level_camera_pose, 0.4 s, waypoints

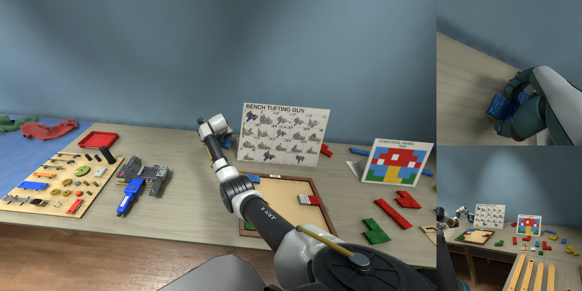R 42 566 631, 0 100 0, 36 0 93, 49, tips 15 15 124, 23 78 126, 6 79 126, -10 40 66, -22 39 59. Base. Head -26 38. Camera 600, 3 69 72, 100 -5 0
R511642408500600500536500593049t500500500i500500500m500500500r500500500l500500500 B500500500 E500500

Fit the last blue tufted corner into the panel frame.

R510644408500600500536500593035t500507500i500492500m500492500
